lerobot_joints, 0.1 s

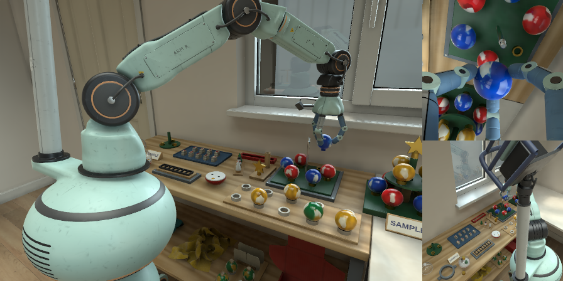R joints 38 49 63 6 63 -28, 488 -396 165, -1 0 -100, 98 -22 -1, 44, tips 0 -30 146, 26 15 146, -26 16 146. Torso joints 267. Base. Camera -394 -516 450, 79 52 -32, 54 -84 -4
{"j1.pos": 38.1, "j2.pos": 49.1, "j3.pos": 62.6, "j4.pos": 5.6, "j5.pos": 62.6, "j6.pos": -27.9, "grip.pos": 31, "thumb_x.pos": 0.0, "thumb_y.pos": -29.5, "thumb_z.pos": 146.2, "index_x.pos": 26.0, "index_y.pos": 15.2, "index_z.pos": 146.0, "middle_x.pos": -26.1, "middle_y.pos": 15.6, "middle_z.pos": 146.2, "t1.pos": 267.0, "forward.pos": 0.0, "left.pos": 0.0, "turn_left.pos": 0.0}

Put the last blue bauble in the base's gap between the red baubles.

{"j1.pos": 35.4, "j2.pos": 56.2, "j3.pos": 54.1, "j4.pos": 5.5, "j5.pos": 63.1, "j6.pos": -24.7, "grip.pos": 21, "thumb_x.pos": 0.0, "thumb_y.pos": -15.5, "thumb_z.pos": 141.0, "index_x.pos": 10.8, "index_y.pos": 5.6, "index_z.pos": 139.6, "middle_x.pos": -8.8, "middle_y.pos": 4.9, "middle_z.pos": 138.8, "t1.pos": 267.0, "forward.pos": -0.1, "left.pos": -0.2, "turn_left.pos": 0.0}
